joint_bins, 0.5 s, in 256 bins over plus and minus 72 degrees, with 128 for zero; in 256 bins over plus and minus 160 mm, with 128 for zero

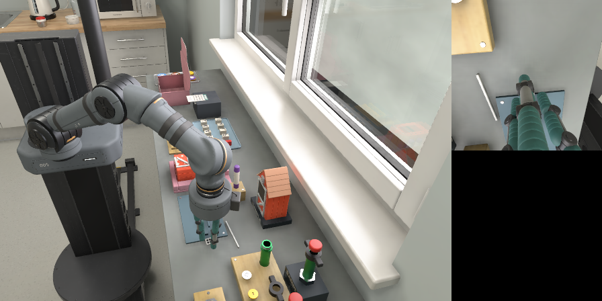R joints -20 -31 52 67 -16 75 -11, 472 423 855, -10 1 -99, 62 -78 -7, 30. Torso joints 709. Camera 1037 318 1557, -79 20 -58, 24 97 1

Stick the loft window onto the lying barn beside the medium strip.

126 130 131 125 126 131 129 59 128
